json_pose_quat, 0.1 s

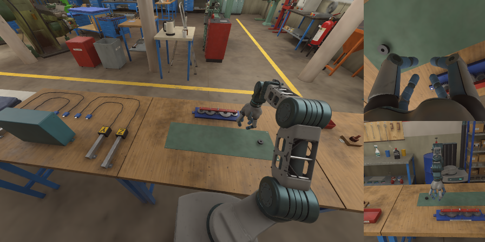R 594 -198 77, 0 -1 -100, 95 30 0, 46, tips 0 -33 157, 33 0 158, 0 32 158, -32 0 157. Base. Camera 19 169 697, 67 5 -74, 7 -100 0
{"arm": {"position": [0.594, -0.198, 0.077], "rotation": [0.003, 0.591, 0.807, -0.002], "gripper": 0.046, "thumb": [0.000, -0.033, 0.157], "index": [0.033, 0.000, 0.158], "middle": [0.000, 0.032, 0.158], "ring": [-0.032, 0.000, 0.157]}, "base": [0.000, 0.000, 0.000]}

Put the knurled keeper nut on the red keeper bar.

{"arm": {"position": [0.559, -0.234, 0.071], "rotation": [0.004, 0.473, 0.881, -0.001], "thumb": [0.000, -0.034, 0.158], "middle": [0.000, 0.033, 0.158]}}
